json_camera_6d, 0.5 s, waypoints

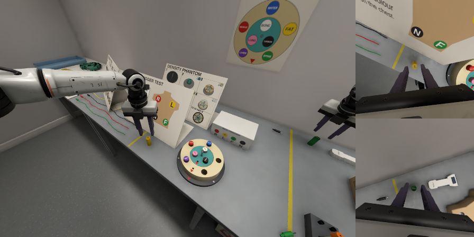R 695 65 561, 34 59 73, 44 59 -68, 42. L -147 67 565, 0 75 66, 100 1 -1, 42. Base. Head 0 41. Camera 513, 0 -75 -66
{"right": {"position": [0.695, 0.065, 0.561], "rotation": [0.831, -0.553, 0.065, 0.444, 0.588, -0.676], "gripper": 0.042}, "left": {"position": [-0.147, 0.067, 0.565], "rotation": [0.011, -0.659, 0.752, 1.000, 0.006, -0.009], "gripper": 0.042}, "base": [0.000, 0.000, 0.000], "head": [0.000, 0.720]}

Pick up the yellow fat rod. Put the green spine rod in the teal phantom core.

{"right": {"position": [0.692, 0.092, 0.585], "rotation": [0.830, -0.554, 0.063, 0.444, 0.589, -0.675], "gripper": 0.042}, "left": {"position": [-0.147, 0.095, 0.587], "rotation": [0.010, -0.659, 0.752, 1.000, 0.005, -0.009], "gripper": 0.042}, "base": [0.000, 0.000, 0.000], "head": [-0.002, 0.721]}
